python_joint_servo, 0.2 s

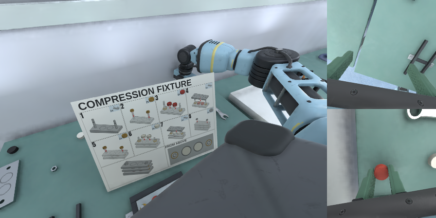R joints 116 53 -98 69 92 -80 -83, 591 -451 33, 1 0 -100, -99 -15 -1, 26. L joints 126 85 -82 134 -78 101 -130, 339 371 173, 0 0 -100, 0 -100 0, 110. Torso joints 391. Base. Head -34 46. Camera 186 -45 475, 57 -39 -72, -56 -83 0
right.servo_j([2.029, 0.931, -1.719, 1.199, 1.612, -1.398, -1.453])
right.gripper.move(0.026)
left.servo_j([2.208, 1.490, -1.431, 2.335, -1.360, 1.767, -2.275])
left.gripper.move(0.110)
torso.move(0.391)
base.move(0.000, 0.000, 0.000)
head.move(-0.599, 0.808)

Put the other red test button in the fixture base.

right.servo_j([2.084, 0.941, -1.689, 1.213, 1.616, -1.480, -1.450])
right.gripper.move(0.000)
